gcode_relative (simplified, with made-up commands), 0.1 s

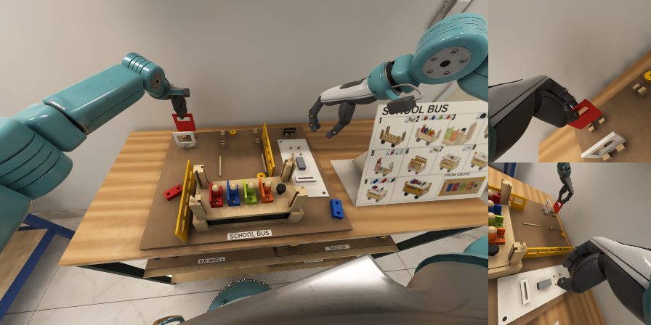R 418 -314 214, 1 0 -100, 90 44 0, 23, tips 15 28 125, 24 66 125, 6 66 125. L 722 51 136, 7 -1 -100, -98 20 -7, 2, tips 15 -37 124, 24 -54 125, 6 -55 125. Base. Head -16 50. Camera 152 -22 484, 62 -18 -77, -28 -96 0

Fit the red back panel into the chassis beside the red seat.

T1 G91 G1 X0.0 Y0.0 Z0.0 A0.0 B0.0 C0.0 S23.8
T2 G91 G1 X-9.1 Y-0.7 Z17.7 A0.0 B-0.1 C-2.3 S0.0
